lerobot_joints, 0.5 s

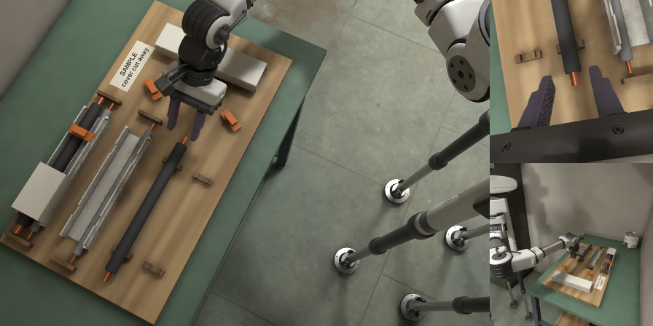R joints 28 87 -90 113 -82 58 -19, 617 344 87, -11 55 -82, 98 19 0, 40. Torso joints 651. Base. Camera 314 538 961, 18 -23 -96, -79 -62 0
{"j1.pos": 27.6, "j2.pos": 87.4, "j3.pos": -89.7, "j4.pos": 112.6, "j5.pos": -81.7, "j6.pos": 58.4, "j7.pos": -19.2, "grip.pos": 37, "t1.pos": 651.0, "forward.pos": 0.0, "left.pos": 0.0, "turn_left.pos": 0.0}

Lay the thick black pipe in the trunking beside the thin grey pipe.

{"j1.pos": 25.0, "j2.pos": 85.4, "j3.pos": -92.8, "j4.pos": 111.0, "j5.pos": -84.8, "j6.pos": 56.1, "j7.pos": -18.9, "grip.pos": 37, "t1.pos": 651.0, "forward.pos": -0.1, "left.pos": 0.0, "turn_left.pos": 0.0}
